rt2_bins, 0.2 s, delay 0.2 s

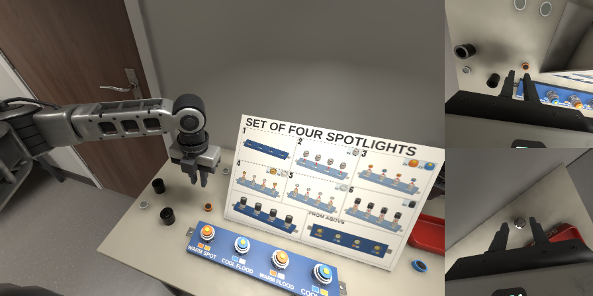R 575 -444 38, 19 -9 -98, -44 -90 0, 44. L 394 165 113, -1 0 -100, -5 -100 1, 19. Base. Camera 120 22 505, 71 20 -67, 27 -96 0

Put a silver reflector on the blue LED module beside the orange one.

0 128 128 119 128 128 128 153 128 128 128 128 128 128 212 128 128 128
